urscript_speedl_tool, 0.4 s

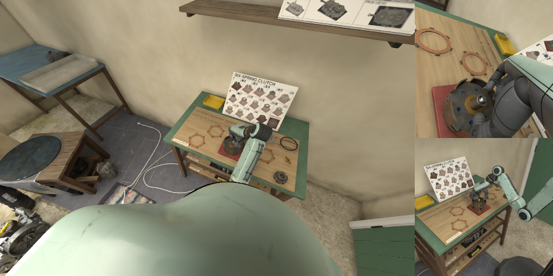R 162 674 462, 0 100 0, -34 0 94, 32, tips 21 20 132, 21 92 134, 8 52 89, -14 49 79. Base. Camera 767, 0 81 59, 100 0 0

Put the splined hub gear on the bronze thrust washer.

speedl(in_tool([0.000, 0.001, -0.039, 0.00, 0.00, 0.00]), a=5)
rq_move(183)
set_thumb([0.000, 0.000, 0.000])
set_index([0.000, 0.000, 0.000])
set_middle([0.000, 0.000, 0.000])
set_ring([0.000, 0.000, 0.000])
set_base([0.000, 0.000, 0.000])
